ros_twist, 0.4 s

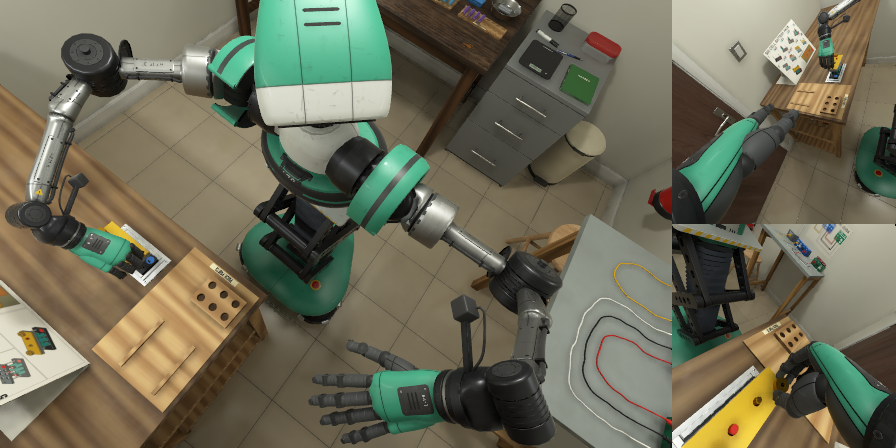R 480 -179 954, -2 0 -100, -37 93 1, 15, tips 14 31 124, 21 62 126, 3 62 125, -12 56 122, -28 57 109. L 343 387 1222, -17 -9 -98, -79 61 8, 49, tips 69 -87 87, 34 -146 93, 6 -157 98, -23 -147 95, -49 -123 82. Base. Camera 439 268 1798, -39 -15 -91, -62 77 14

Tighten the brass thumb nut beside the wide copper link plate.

right_twist: {linear: {x: -0.002, y: 0.005, z: -0.001}, angular: {x: -0.02, y: 0.01, z: -1.82}}
right_gripper: {position: 0.000}
right_thumb: {thumb_x: 0.004, thumb_y: 0.000, thumb_z: 0.000}
right_index: {index_x: 0.000, index_y: 0.000, index_z: 0.000}
right_middle: {middle_x: 0.001, middle_y: 0.002, middle_z: 0.000}
right_ring: {ring_x: 0.000, ring_y: 0.000, ring_z: 0.000}
right_little: {little_x: 0.000, little_y: 0.000, little_z: 0.000}
left_twist: {linear: {x: 0.000, y: 0.000, z: 0.000}, angular: {x: 0.00, y: 0.00, z: 0.00}}
left_gripper: {position: 0.049}
left_thumb: {thumb_x: 0.000, thumb_y: 0.000, thumb_z: 0.000}
left_index: {index_x: 0.000, index_y: 0.000, index_z: 0.000}
left_middle: {middle_x: 0.000, middle_y: 0.000, middle_z: 0.000}
left_ring: {ring_x: 0.000, ring_y: 0.000, ring_z: 0.000}
left_little: {little_x: 0.000, little_y: 0.000, little_z: 0.000}
cmd_vel: {linear: {x: 0.000, y: 0.000}, angular: {z: 0.000}}
